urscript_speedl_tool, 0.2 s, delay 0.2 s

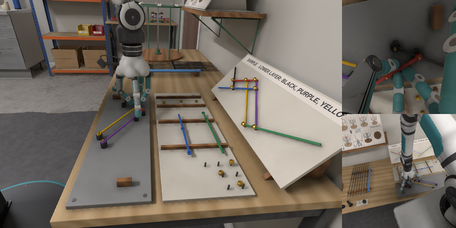R -108 293 599, 0 100 0, 85 0 53, 10, tips 0 -13 146, 105 -34 136, 8 10 147, -8 10 146, -104 -34 137. Camera 320, 2 49 87, 100 -4 0

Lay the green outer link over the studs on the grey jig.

speedl(in_tool([-0.108, 0.059, -0.047, 0.00, -0.01, 0.22]), a=5)
rq_move(235)
set_thumb([0.000, -0.004, 0.005])
set_index([0.013, -0.004, -0.006])
set_middle([0.000, 0.000, 0.000])
set_ring([0.000, 0.000, 0.000])
set_little([-0.007, -0.005, -0.010])
